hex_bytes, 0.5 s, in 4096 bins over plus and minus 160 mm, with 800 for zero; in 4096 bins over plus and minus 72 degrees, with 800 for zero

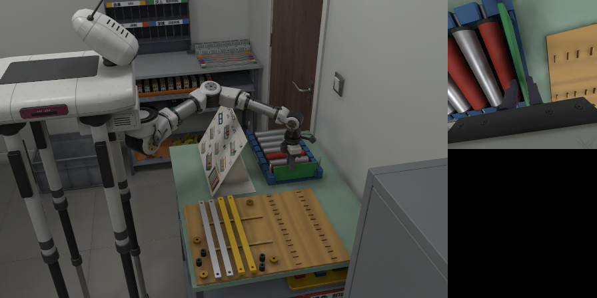R 267 1081 1544, -1 100 0, 19 0 -98, 20. Base. Camera 1169, -1 54 84, 100 2 0

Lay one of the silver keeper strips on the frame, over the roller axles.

676A0B61B8018039278B6800800800
